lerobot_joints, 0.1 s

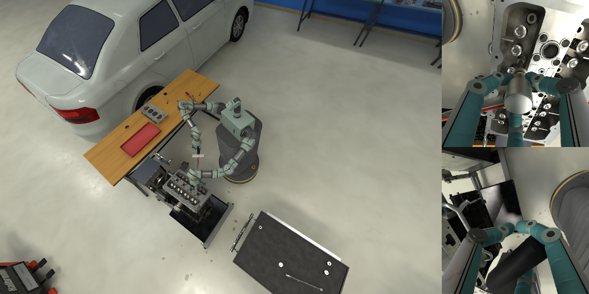R joints 116 31 -126 127 100 -72 -37, 439 -142 907, 23 -1 -97, -86 47 -21, 19, tips 0 -10 147, 11 3 147, -6 31 146. L joints 86 19 -66 56 115 -126 -44, 660 192 962, 10 0 -99, 52 85 5, 15, tips 0 24 145, 13 -3 146, -8 -4 145. Torso joints 321. Base. Camera 702 808 2515, -25 -43 -87, -78 62 -9
{"right_j1.pos": 116.0, "right_j2.pos": 31.4, "right_j3.pos": -125.7, "right_j4.pos": 127.0, "right_j5.pos": 100.4, "right_j6.pos": -71.6, "right_j7.pos": -37.3, "right_grip.pos": 13, "right_thumb_x.pos": 0.0, "right_thumb_y.pos": -10.1, "right_thumb_z.pos": 146.6, "right_index_x.pos": 10.9, "right_index_y.pos": 3.4, "right_index_z.pos": 147.1, "right_middle_x.pos": -6.4, "right_middle_y.pos": 30.5, "right_middle_z.pos": 145.8, "left_j1.pos": 85.6, "left_j2.pos": 19.4, "left_j3.pos": -65.8, "left_j4.pos": 56.2, "left_j5.pos": 114.8, "left_j6.pos": -126.5, "left_j7.pos": -44.0, "left_grip.pos": 10, "left_thumb_x.pos": 0.0, "left_thumb_y.pos": 23.7, "left_thumb_z.pos": 145.3, "left_index_x.pos": 13.0, "left_index_y.pos": -3.4, "left_index_z.pos": 146.1, "left_middle_x.pos": -7.8, "left_middle_y.pos": -4.1, "left_middle_z.pos": 145.2, "t1.pos": 320.8, "forward.pos": 0.0, "left.pos": 0.0, "turn_left.pos": 0.0}

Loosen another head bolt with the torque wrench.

{"right_j1.pos": 114.8, "right_j2.pos": 36.0, "right_j3.pos": -124.8, "right_j4.pos": 119.9, "right_j5.pos": 103.1, "right_j6.pos": -71.4, "right_j7.pos": -51.3, "right_grip.pos": 10, "right_thumb_x.pos": 0.0, "right_thumb_y.pos": -9.8, "right_thumb_z.pos": 146.3, "right_index_x.pos": 3.8, "right_index_y.pos": 7.3, "right_index_z.pos": 145.0, "right_middle_x.pos": 7.7, "right_middle_y.pos": -30.5, "right_middle_z.pos": 122.9, "left_j1.pos": 85.8, "left_j2.pos": 19.5, "left_j3.pos": -66.3, "left_j4.pos": 56.1, "left_j5.pos": 114.8, "left_j6.pos": -125.7, "left_j7.pos": -40.2, "left_grip.pos": 19, "left_thumb_x.pos": -1.0, "left_thumb_y.pos": -11.5, "left_thumb_z.pos": 124.2, "left_index_x.pos": -17.0, "left_index_y.pos": 14.6, "left_index_z.pos": 121.1, "left_middle_x.pos": 19.2, "left_middle_y.pos": 23.9, "left_middle_z.pos": 113.2, "t1.pos": 320.9, "forward.pos": 0.0, "left.pos": 0.0, "turn_left.pos": 0.0}
